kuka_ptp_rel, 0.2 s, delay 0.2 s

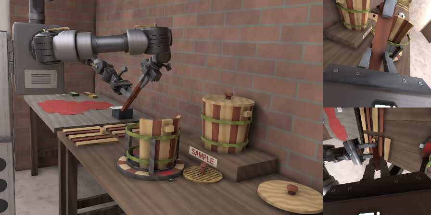R joints 98 25 -90 91 -60 33 -33, 523 -33 1116, -23 60 -77, 27 -72 -64, 15. L joints 81 43 -104 122 -7 -13 -102, 499 33 1046, 32 -86 -41, -94 -35 0, 32. Torso joints 791. Base. Camera -69 -1456 1311, 44 88 -20, 90 -44 6

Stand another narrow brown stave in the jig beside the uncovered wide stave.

R: GRIP(0.0)
L: PTP_REL {A1 -0.04, A2 0.11, A3 0.04, A4 0.09, A5 0.15, A6 -0.08, A7 -0.45}
L: GRIP(61.6)
